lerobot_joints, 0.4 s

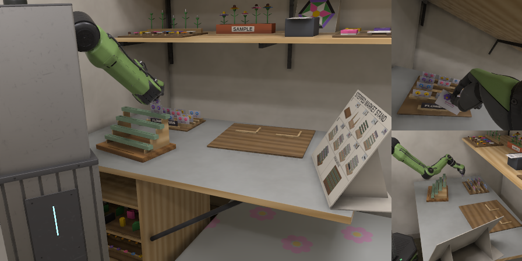R joints 19 43 82 -76 75, 541 -569 159, 24 -13 -96, 22 -96 18, 0, tips 21 47 121, 22 58 126, 5 34 78, -9 33 67. Torso joints 747. Base. Camera -1162 57 559, 86 -42 -30, -45 -89 -3
{"j1.pos": 18.8, "j2.pos": 42.9, "j3.pos": 81.7, "j4.pos": -76.2, "j5.pos": 74.8, "grip.pos": 0, "thumb_x.pos": 21.4, "thumb_y.pos": 46.8, "thumb_z.pos": 121.4, "index_x.pos": 21.6, "index_y.pos": 57.8, "index_z.pos": 125.6, "middle_x.pos": 5.4, "middle_y.pos": 33.7, "middle_z.pos": 78.5, "ring_x.pos": -8.8, "ring_y.pos": 32.9, "ring_z.pos": 66.9, "t1.pos": 746.9, "forward.pos": 0.0, "left.pos": 0.0, "turn_left.pos": 0.0}

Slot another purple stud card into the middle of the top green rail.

{"j1.pos": 18.7, "j2.pos": 43.0, "j3.pos": 81.9, "j4.pos": -76.2, "j5.pos": 74.9, "grip.pos": 0, "thumb_x.pos": 22.4, "thumb_y.pos": 53.4, "thumb_z.pos": 118.4, "index_x.pos": 21.0, "index_y.pos": 51.2, "index_z.pos": 123.3, "middle_x.pos": 5.4, "middle_y.pos": 33.4, "middle_z.pos": 79.2, "ring_x.pos": -8.8, "ring_y.pos": 32.8, "ring_z.pos": 66.9, "t1.pos": 729.9, "forward.pos": 0.2, "left.pos": 0.0, "turn_left.pos": 0.0}
